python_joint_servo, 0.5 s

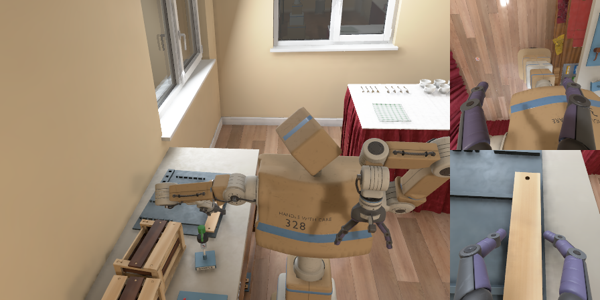R joints -5 82 -133 111 12 -26 2, -329 -465 27, -61 2 -79, 4 100 0, 65, tips 0 -41 146, 0 41 147. L joints 152 16 -94 108 -84 60 -87, 250 132 439, 0 0 -100, 0 -100 0, 126, tips 0 75 146, 0 -74 147. Torso joints 532. Base. Camera 1132 -88 1271, -85 -17 -50, -17 98 -6
right.servo_j([-0.082, 1.425, -2.326, 1.936, 0.215, -0.462, 0.030])
right.gripper.move(0.065)
right.move_thumb(0.000, -0.041, 0.146)
right.move_index(0.000, 0.041, 0.147)
left.servo_j([2.648, 0.287, -1.642, 1.880, -1.464, 1.042, -1.526])
left.gripper.move(0.126)
left.move_thumb(0.000, 0.075, 0.146)
left.move_index(0.000, -0.074, 0.147)
torso.move(0.532)
base.move(0.000, 0.000, 0.000)

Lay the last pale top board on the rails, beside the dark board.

right.gripper.move(0.035)
right.move_thumb(0.000, -0.006, 0.137)
right.move_index(0.000, -0.006, 0.130)
